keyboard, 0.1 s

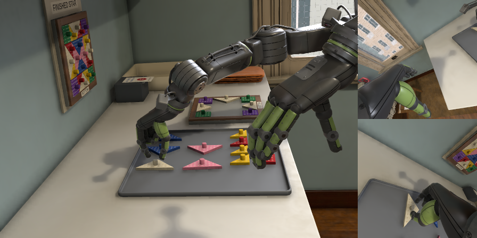R -92 422 951, 0 100 0, -89 0 45, 13, tips 15 27 124, 15 66 125, 6 43 74, -10 40 66, -21 39 60. L 149 252 550, 0 100 0, 99 0 11, 96, tips 15 12 123, 21 -106 124, 4 -106 125, -13 -107 122, -28 -104 102. Base. Camera 1223, -3 33 94, 100 8 0

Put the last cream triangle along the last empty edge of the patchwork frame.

R> f5 x6 thumb 0 2 0 index 0 -2 0
